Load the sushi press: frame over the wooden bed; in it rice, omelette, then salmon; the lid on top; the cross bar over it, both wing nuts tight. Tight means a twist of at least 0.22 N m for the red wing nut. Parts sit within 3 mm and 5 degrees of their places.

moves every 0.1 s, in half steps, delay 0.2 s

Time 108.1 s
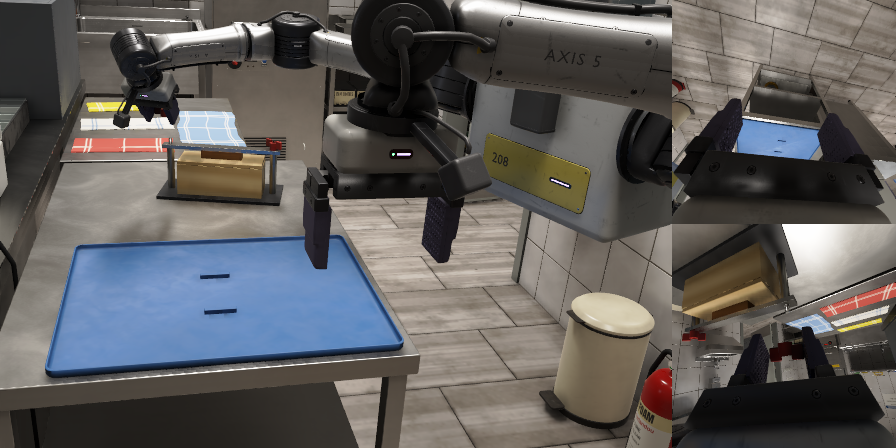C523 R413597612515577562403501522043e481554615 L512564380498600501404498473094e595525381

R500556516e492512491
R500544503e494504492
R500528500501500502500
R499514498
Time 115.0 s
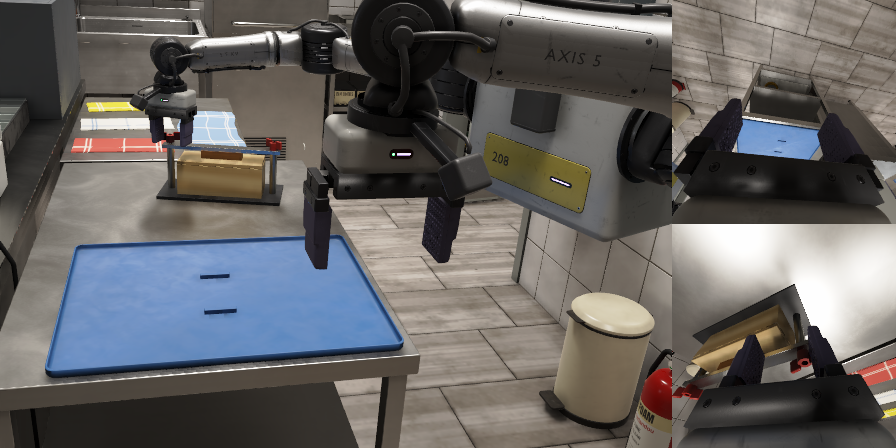C523 R416612614500600500403500525055e495560632 L512564380498600501404498473094e595525381

R530500566
R541500546
R547502525
R546502495e540510526
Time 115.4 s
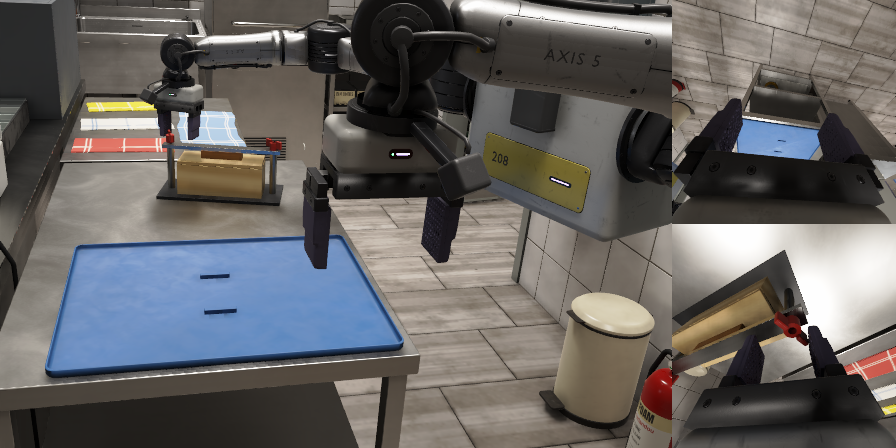C523 R420612626500600500403500525056e501560637 L512564380498600501404498473094e595525381

R539502472e530512520 Le497504500
R524500448
R507500434
R488500429
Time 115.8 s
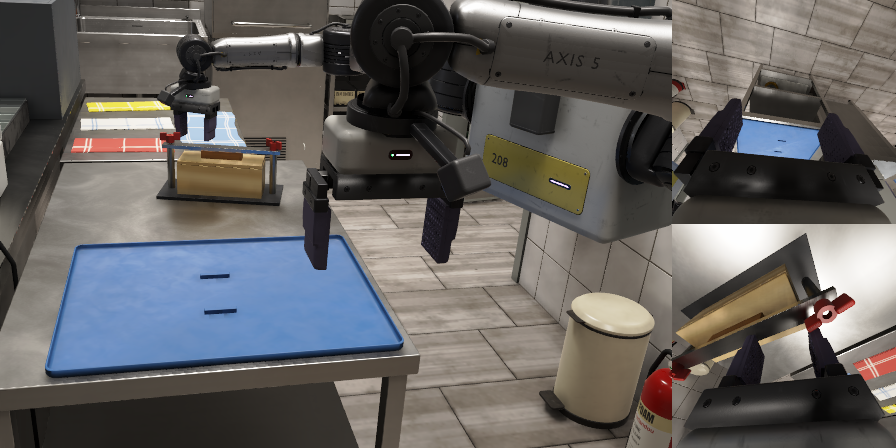C523 R428612622500600500403500526056e507562641 L512564381498600501404498473094e594526381

R470500434
R459500454
R453500475
R454498505
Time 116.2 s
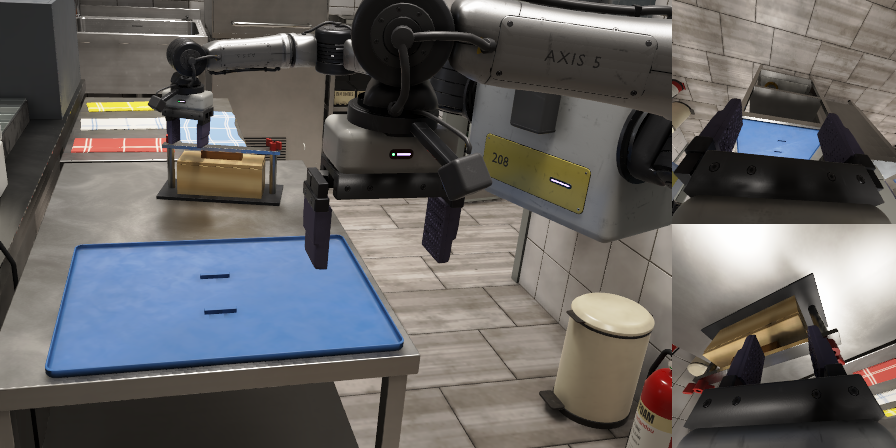C523 R423612610500600500403500525055e500561636 L513564380498600501404498473094e595526381

R461500528
R476500552
R493500566
R512500571
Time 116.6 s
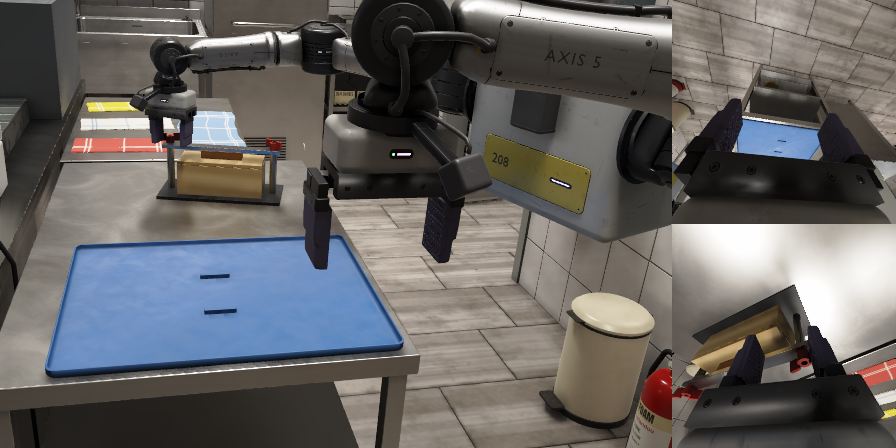C523 R416612612500600500403500525055e495560632 L512564380498600501404498473094e595526381

R528500568
R541500546
R549502524
R546502495
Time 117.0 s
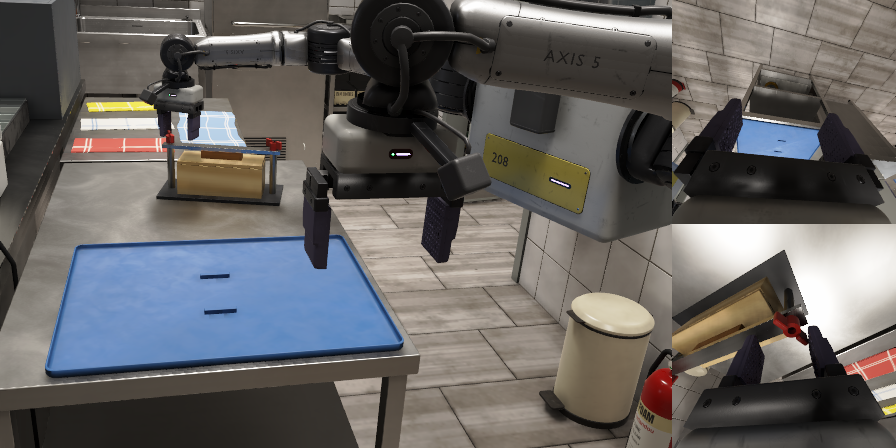C523 R420612626500600500403500525056e501561637 L512564380498600501404498473094e595526381

R541502474
R524500448
R507500434
R486500428
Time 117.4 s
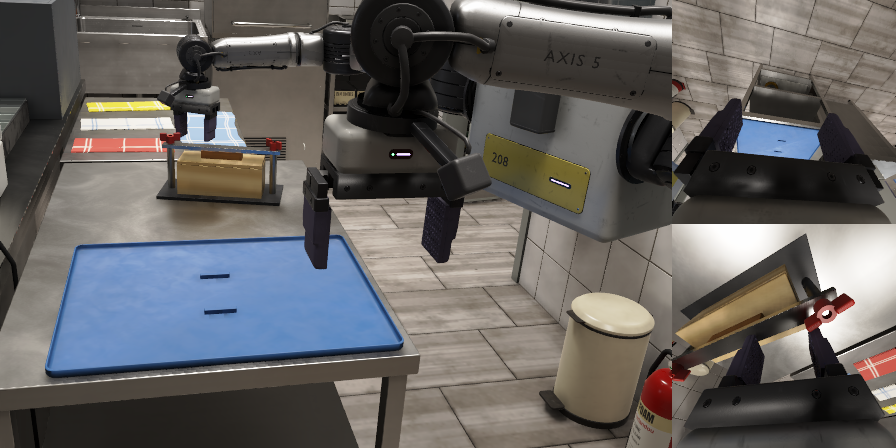C523 R428612622500600500403500526056e508561641 L512564380498600501404498473094e595526381

R470500434
R459500454
R454500476
R454500505
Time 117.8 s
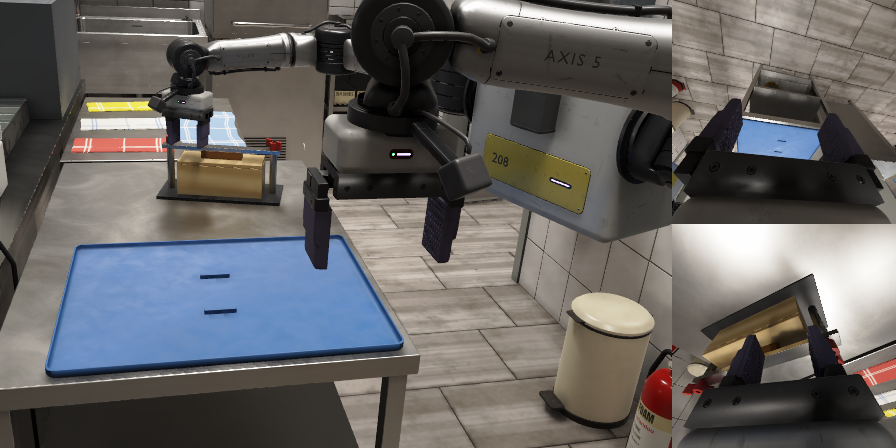C523 R424612610500600500403500525055e503561638 L513564380498600501404498473094e595526381

R461500528
R474500550
R493500566
R512500571
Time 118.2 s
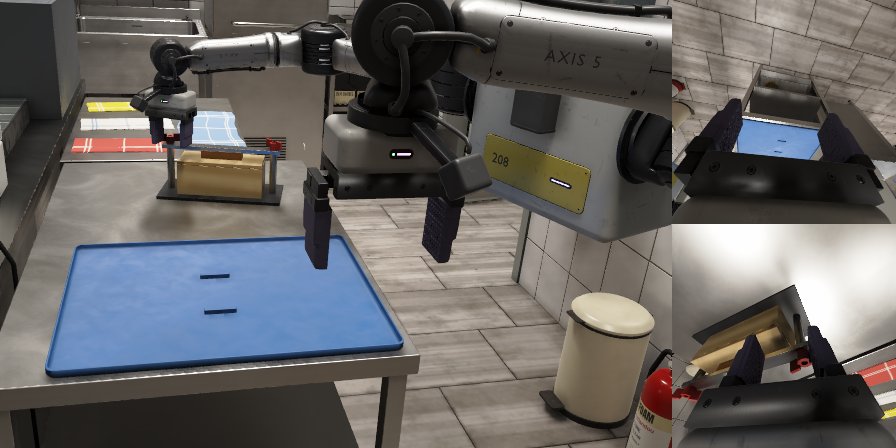C523 R416612614500600500403500525055e495560632 L512564380498600501404498473094e595526381

R530500569
R543500548
R548502523
R546502495e539510527 Le500498500
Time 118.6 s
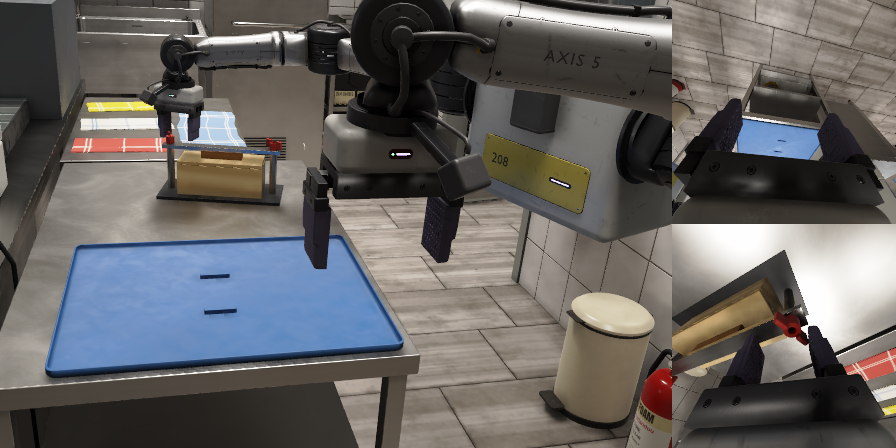C523 R419612626500600500403500525056e499561635 L512564380498600501404498473094e595526381

R539502472
R524500448
R509502433
R486500431
